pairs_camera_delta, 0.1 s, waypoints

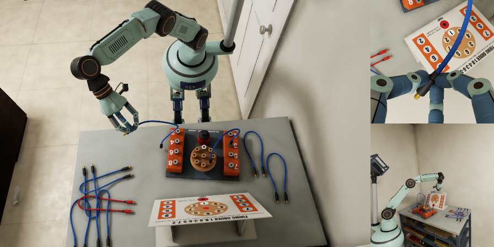R -191 16 948, 45 74 49, 53 22 -82, 6, tips 0 -13 145, 8 8 144, -3 8 142. Base. Camera 1213, 0 -49 -87

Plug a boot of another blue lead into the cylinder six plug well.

position x=+0 y=+0 z=+0 rotation rx=+0.2 ry=-0.6 rz=+0.1 grip=+33 thumb thumb_x=+0 thumb_y=+35 thumb_z=-26 index index_x=-35 index_y=-24 index_z=-40 middle middle_x=+29 middle_y=-24 middle_z=-35 | base forward=+0 left=+0 turn_left=+0.0
